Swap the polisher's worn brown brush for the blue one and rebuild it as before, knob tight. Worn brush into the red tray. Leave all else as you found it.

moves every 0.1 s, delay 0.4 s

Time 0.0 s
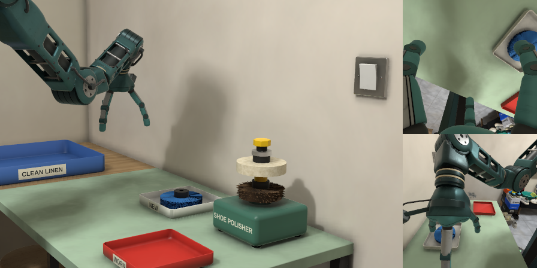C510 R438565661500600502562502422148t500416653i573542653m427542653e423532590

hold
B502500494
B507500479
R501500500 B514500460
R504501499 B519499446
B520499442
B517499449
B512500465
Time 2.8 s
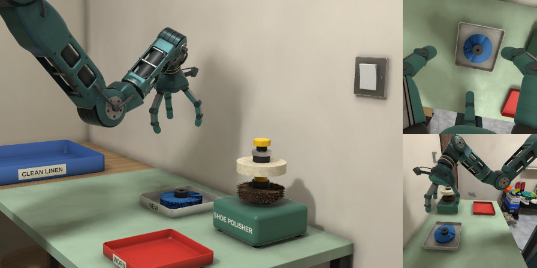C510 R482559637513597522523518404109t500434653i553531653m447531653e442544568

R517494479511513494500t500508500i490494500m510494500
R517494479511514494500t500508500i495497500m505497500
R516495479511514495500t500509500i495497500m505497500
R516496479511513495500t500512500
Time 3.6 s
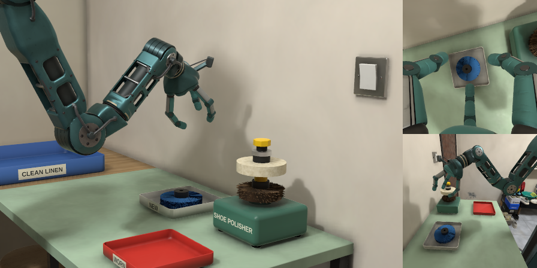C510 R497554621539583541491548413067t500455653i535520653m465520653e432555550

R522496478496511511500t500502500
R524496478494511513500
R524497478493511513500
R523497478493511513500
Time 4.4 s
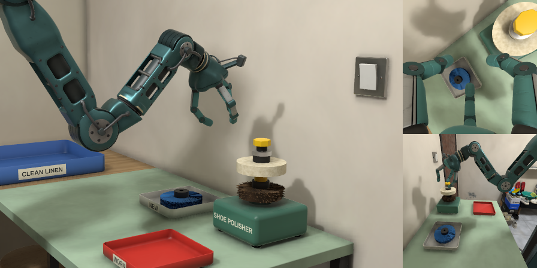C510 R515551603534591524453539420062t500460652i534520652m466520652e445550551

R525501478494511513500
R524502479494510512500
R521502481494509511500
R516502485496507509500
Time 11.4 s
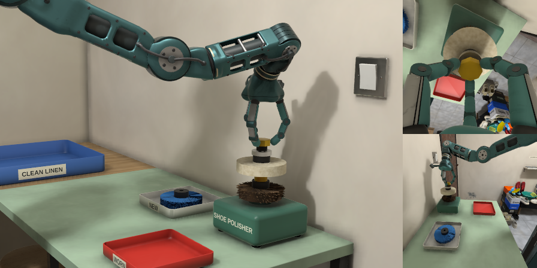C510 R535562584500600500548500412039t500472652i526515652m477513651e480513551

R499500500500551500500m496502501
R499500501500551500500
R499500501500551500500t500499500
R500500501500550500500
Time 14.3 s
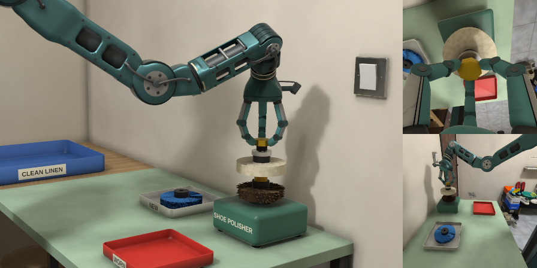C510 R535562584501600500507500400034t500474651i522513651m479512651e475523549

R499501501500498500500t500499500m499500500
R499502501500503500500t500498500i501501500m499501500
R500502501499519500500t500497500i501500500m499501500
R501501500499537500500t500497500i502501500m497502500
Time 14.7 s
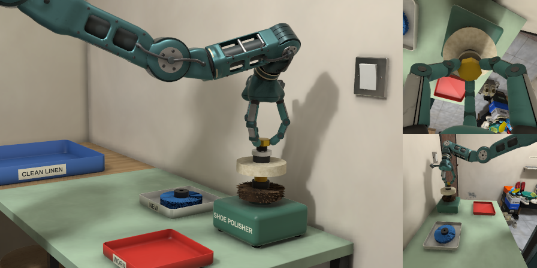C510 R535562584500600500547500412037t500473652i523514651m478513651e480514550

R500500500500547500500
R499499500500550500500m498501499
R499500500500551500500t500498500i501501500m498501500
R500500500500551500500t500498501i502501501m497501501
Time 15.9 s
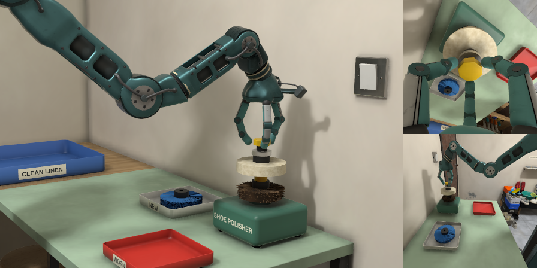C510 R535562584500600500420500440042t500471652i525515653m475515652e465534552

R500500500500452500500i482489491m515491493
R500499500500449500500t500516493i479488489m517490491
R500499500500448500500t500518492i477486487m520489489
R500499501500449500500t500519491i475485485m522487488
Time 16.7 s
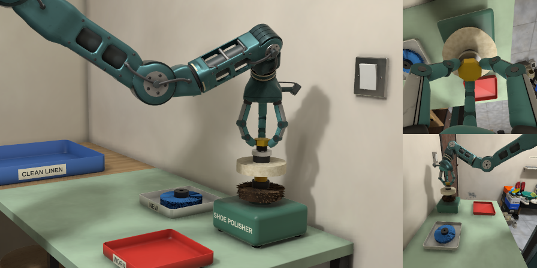C510 R535563584500600499507499400035t500474651i523513652m479512651e475523549

R499499501500498500500t500498500
R499500501499503500500t500498500i501501500m499501500
R500500501499519500500t500498500i501501500m499501500
R500500500500537500500t500497500i502501500m497502500
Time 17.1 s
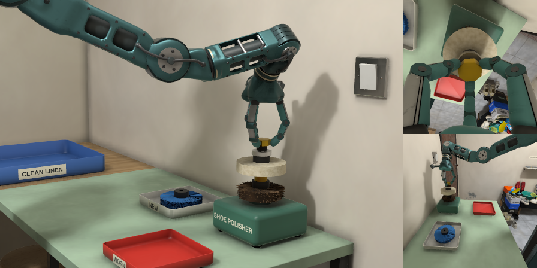C510 R535563584500600501547500412037t500473651i524514652m478513651e480514550

R500500500500547500500i502501499
R500500499500550500500i502501500m497502500
R500500500500551500500t500499500i502501500
R499501500500551500500t500498501m498501501
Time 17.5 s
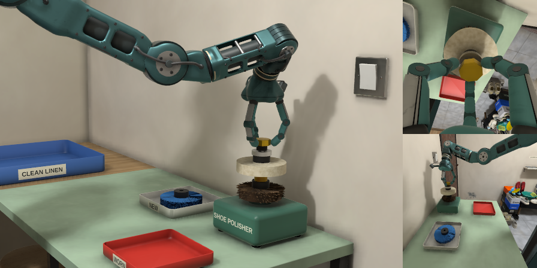C510 R535562584500600500524500403043t500470652i526515653m475514652e477519550

R499500501500550499500m498501501
R500500501500547499500t500501501i498499500m501499501
R500500501500530500500t500504500i496498500m504498500
Rt500505500
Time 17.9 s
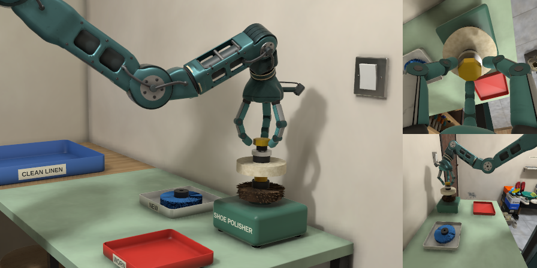C510 R535562584499600500454500411048t500468652i528516652m473516652e469530550

Rt500505500i496498500m504497500
Rt500501500i499500500m501500500
Rt500510496i487492495m513493495
Rt500518492i478487488m522487488
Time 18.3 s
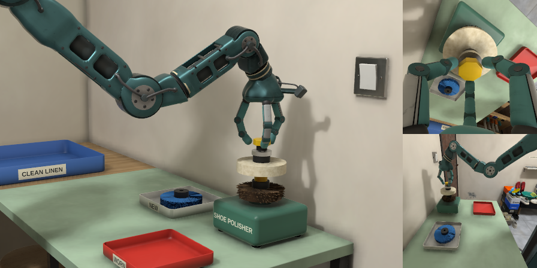C510 R535563584500600500420500440042t500471652i526515652m475515652e466534552

R500500500500496500500t500512495i485491493m514492493
R500499500500480500500t500513495i484491493m514492493
R500499500500462500500t500515494i482489491m516490492
R500499500500452500500
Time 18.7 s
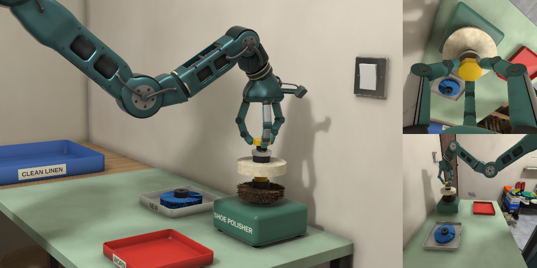C510 R535563584500600500420500440036t500473652i523513652m479512651e466534552

R500499500501449500500i481488490m518490491
R500499500501449500500t500518492i478487488m520488489
R500499500500450500500t500519491i476486486m522487487
R500499501500451500500t500520491i475485486m523486487
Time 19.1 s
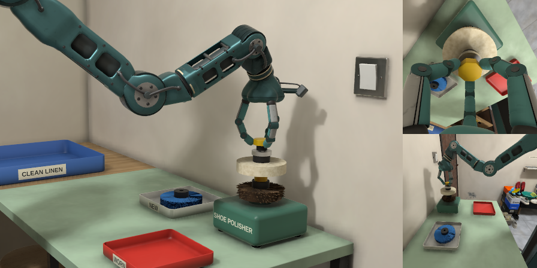C510 R535563584500600499454499411035t500473652i523513652m479512651e469531550

R500499501500455500500t500515494i481488491m518489491
R500499501501472500500t500505498i493496497m506496497
Rt500499500i501500500m499500500
R499499502500498500500t500498500
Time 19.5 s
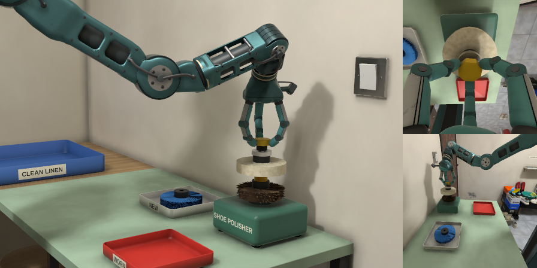C510 R535563584500600499524499403035t500474651i523513651m479512651e477520550

R499499502499503500500t500498500i501501500m499501500
R500500501499519500500t500498500i501501500m499501500
R501501500500537500500t500497500i502501500m497502500
R500501499500547500500
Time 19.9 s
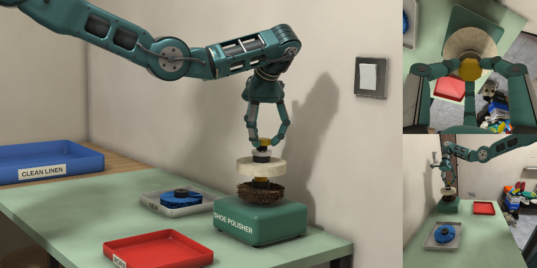C510 R535562584500600501548501412039t500472652i525514652m477513652e481513550

R499500499500550499500
R499500500500551499500t500498500i501501500m498501500
R499500501500551500500i501501500m498501500
R500500501500551500500t500498501m498501501
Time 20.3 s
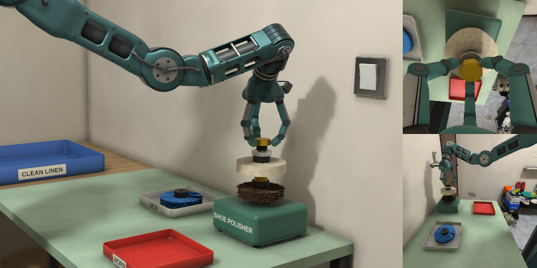C510 R535562584499600500507500400045t500469652i527516652m474515652e475523549

R500500501500547500500t500501501i498499500m501499501
R500500501500529500500t500504500i496498500m503498500
Rt500505500m504498500
Rt500505500i496498500m504497500
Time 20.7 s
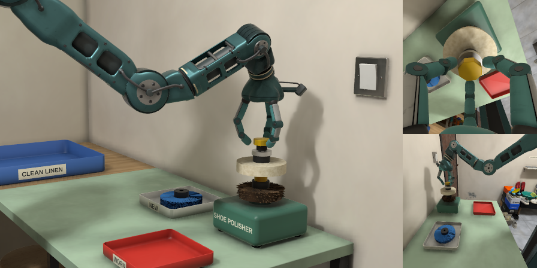C510 R535562584500600500438500421048t500467652i528516652m472516652e468532551

R500500500500497500500t500502500i499500500m501499500
R500500500500481500500t500509497i487493495m512493495
R499500500500462500500t500518492i476486488m522487488
R500500500500452500500i476486487
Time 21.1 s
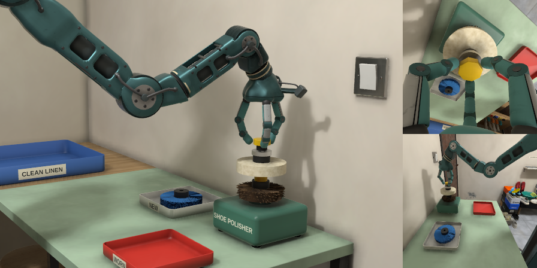C510 R535562584500600500420500440041t500472652i525515652m476514652e466533552

R500500500500449500500t500516493i479488489m518490490
R500499500500449500500t500517493i477487488m520489489
R500499500501449500500t500519491i475486486m522487487
R500499501501450500500i474485485m523487487
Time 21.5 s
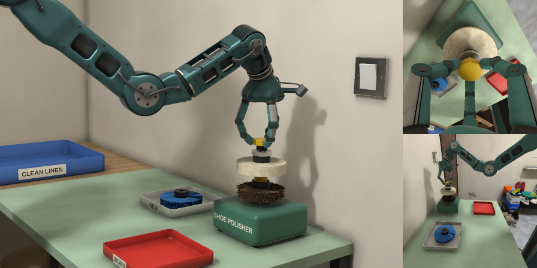C510 R535563584500600499453499411035t500474652i523513652m479512651e469531550

R500499501500455500500t500515494i480488490m518490491
R500499501500472500500t500505498i493496497m506496497
Rt500499500i501500500m499500500
Rt500498500
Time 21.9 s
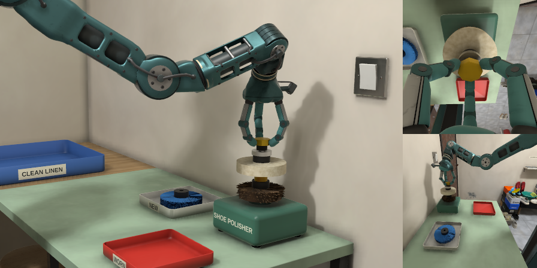C510 R535563584500600500524500403035t500474651i523513652m479512651e477520549

R500499501500503500500t500498500i501501500m499501500
R500500501500519500500t500498500i501501500m499501500
R500501500500536500500t500497500i503502500m497502500
R500501500500547500500t500497500
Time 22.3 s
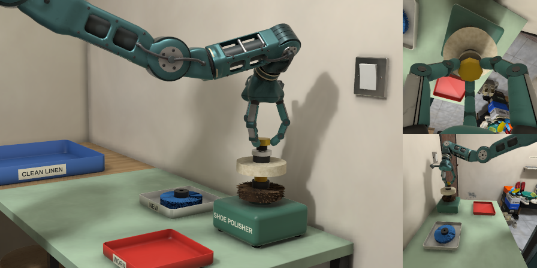C510 R535562584500600500548500412039t500472652i525515652m477513651e480514551

R500500499500550500500
R499500500500551500500t500498500m498501500
R499500500500551500500m497501500
R500500501500551500500t500498501m497501501
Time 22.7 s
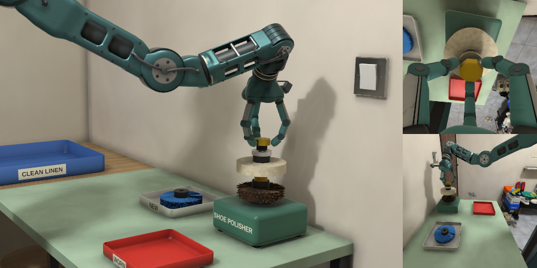C510 R535562584500600500507500400045t500469652i528516652m474515652e475523549

R500500501500547500500t500501501i498499500m501499501
R500500501500529500500t500503501i496498501m503498501
Rt500505500i496498500m504498500
Rt500505500i496498500m505497500
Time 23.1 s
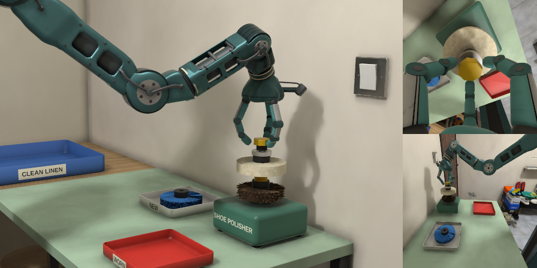C510 R535562584500600500438500422049t500467652i529516652m472516652e468532551

Rt500503499i496498499m504498499
Rt500512496i485491494m515491494
Rt500518492i477487488m522487488
R499500500500497500500t500516493i480488489m519489490
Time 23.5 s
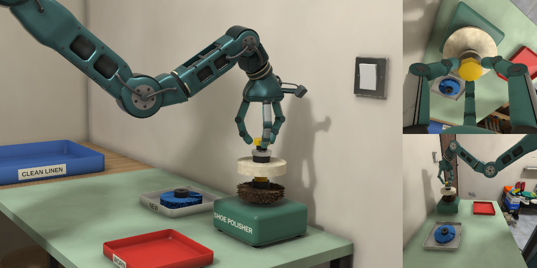C510 R535562584500600500420500440041t500471653i525515653m475514653e466533552

R499499500500480500500t500514494i482490491m516491492
R499499500499462500500t500513495i483490492m515491493
R499499500500452500500t500514494m516491492
R500499500500450500500
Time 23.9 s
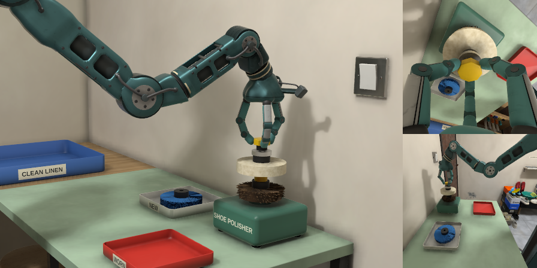C510 R535563584500600500421500439035t500474652i523513652m479512652e466534552

R500499500500449500500t500515494i480488490m518490491
R500499500500449500500t500517493i478487489m520488490
R500499501501451500500i477486488m521488489
R499499501501456500500t500513495i483490492m516491492
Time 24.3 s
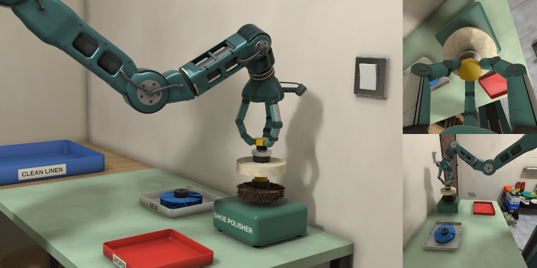C510 R535562584500600499471499404035t500474652i523513652m479512652e471528549

R499499501500472500500t500504499i494496498m506497498
Rt500499500i501500500m499500500
Rt500499500
R499500501500503500500t500498500i501501500m499501500
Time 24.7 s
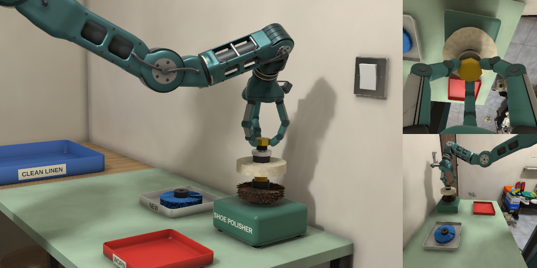C510 R535562584500600500539500408035t500474652i523513652m479512652e479516550

R500500501500519500500t500497500i501501500m498501500
R501501500500537500500t500495500i503502500m495503500
R500501500500547500500m495503500
R500500500500550500500
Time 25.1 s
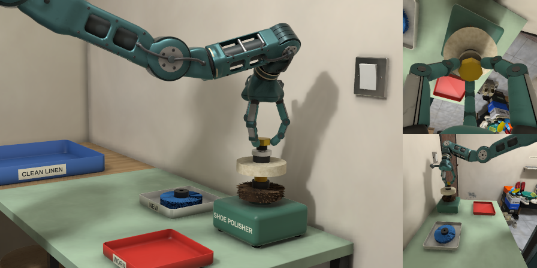C510 R535562584500600500547500412040t500472652i526515653m477513652e480514551

R499500500500551500500t500499500
R499500500500551500500
R499500501500550500500
R500500501500546499500t500502500i497498499m502499500
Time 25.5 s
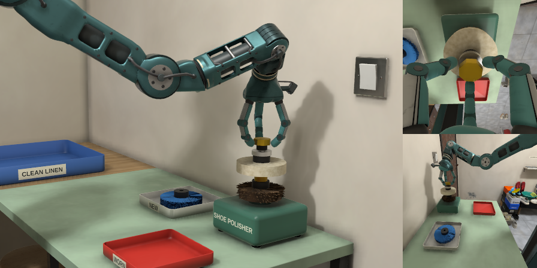C510 R535562584500600500488500401049t500467652i529516653m472516652e473526549

R500500501500530499500t500504500i495497499m504498500
R500500500i496497500
Rt500504500i496498500m504498500
R500500499499497501500t500504500i501500500m504498500
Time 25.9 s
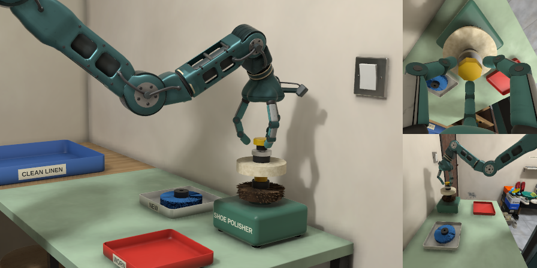C510 R535562584500600500426500432049t500467652i528516653m471517652e466533552

R500500500499480501500t500501500i497498499m502499499
R500500500500462500500t500511495i484491493m514492493
R500500500500452500500t500521490i473484485m525486485
R500499500501449500500t500525488i468482480m529483482
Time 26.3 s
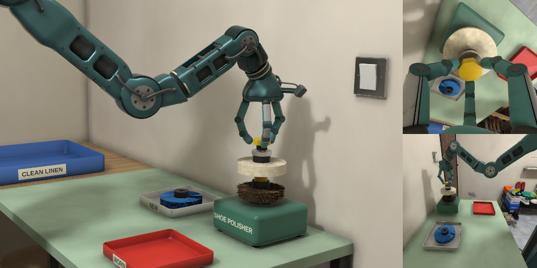C510 R535562584500600500421500439040t500472652i525514652m476514652e466534552

R500499500501449500500t500525488
R500499501501449500500i469482480
R500499501500450500500
R500499501500455500500t500519492i476486487m522487488
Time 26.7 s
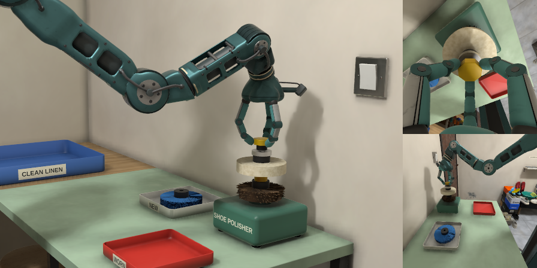C510 R535562584500600499471499404035t500474651i523513651m479512650e471528549

R499499501500472500500t500506498i491495497m508495497
Rt500499500i501500500m499500500
Rt500499500
R499499502500503500500t500498500i501501500m499501500
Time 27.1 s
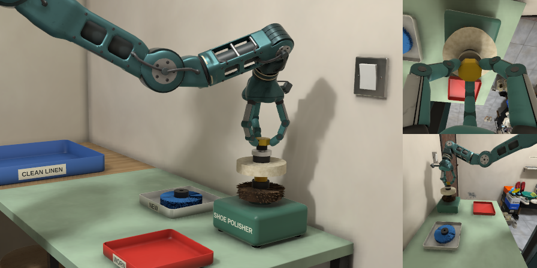C510 R535562583500600500539500408035t500474651i523513651m479512650e479516550

R500500501500519500500t500498500i501500500m499501500
R500501500500536500500t500497500i501501500m498501500
R500501499500547500500i501501499m499501499
R500500500500550500500
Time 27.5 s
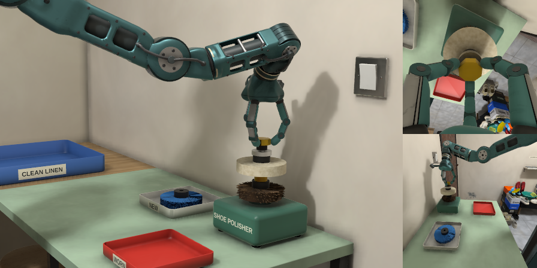C510 R535562584500600500547500412040t500472652i526515652m477513651e480514551

R500500500500551500500t500499500i502501500m498501500
R499500500500551500500t500498500m497502501
R499500501500551500500t500498501i502501501m497502502
R500500501500547500500t500501501i499499501m499500502
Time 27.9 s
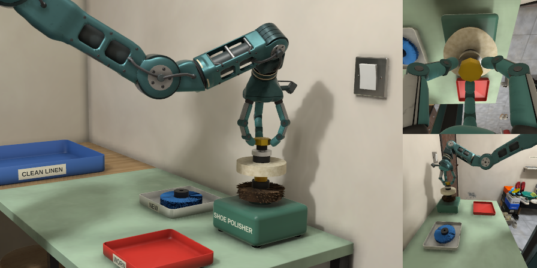C510 R535562584500600500489500401044t500469652i527515651m475514650e473526549

R500500501500529500500t500503501i497498501m502499501
Rt500505500i496498500m504498500
Rt500505500i495497500m504497500
Rt500501499i498499499m501499499
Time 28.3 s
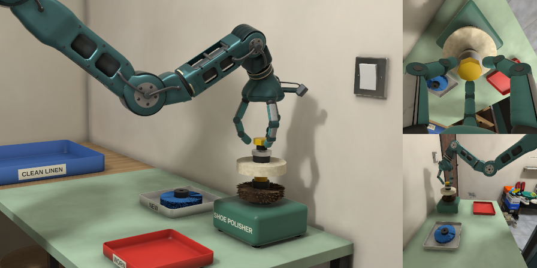C510 R535562584500600500426500433048t500467652i528516652m472516652e466533552

Rt500511496i486492494m513493495
Rt500519492i477487488m522488489
R500499500500497500500t500521491i475485486m523487488
R500499500500480500500t500518492i477487488m520489490
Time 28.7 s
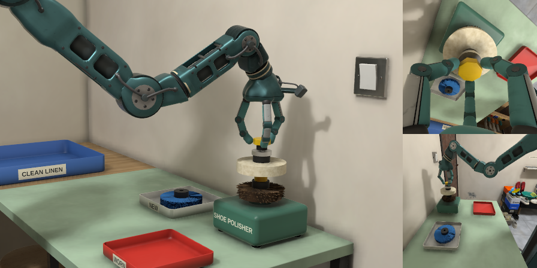C510 R535562584500600500420500440040t500472653i525514653m476514652e466533552

R500499500500462500500t500515494i480488490m516491492
R500499500500452500500t500514494i481489491
R500499500500450500500t500515494i480488490
R500499500500449500500t500517493i478487489m518489491
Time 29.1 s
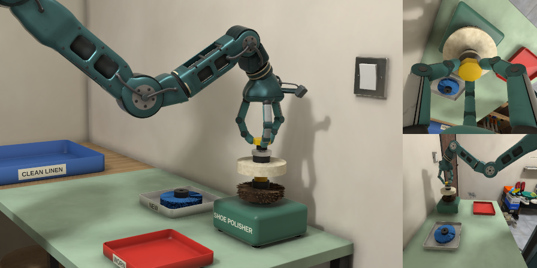C510 R535562584500600500427500432035t500474652i523513652m479512651e466533552

R500499500501450500500t500519492i476486487m521488489
R500499501501451500500t500519491i475485486m521487488
R500499501500455500500t500515494i481489491m516490492
R500499501500472500500t500505499i493496498m506497498
